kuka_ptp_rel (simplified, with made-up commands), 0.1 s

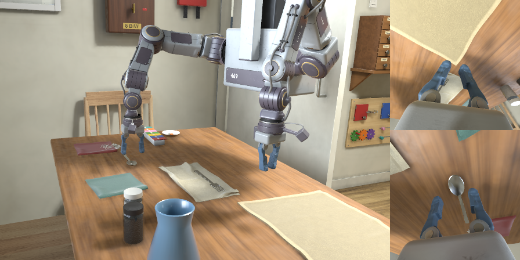R joints 103 31 40 91 47 -10 75, 405 -247 56, 0 0 -100, 96 -27 0, 49. L joints 140 13 -5 130 6 -9 -103, 298 275 135, 0 0 -100, 100 0 0, 16. Torso joints 479. Base. Camera 1043 880 463, -61 -75 -25, -78 63 3

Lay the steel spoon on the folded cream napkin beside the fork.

R: PTP_REL {A1 0.03, A2 -0.07, A3 0.01, A4 -0.14, A5 0.08, A6 -0.23, A7 -0.04}
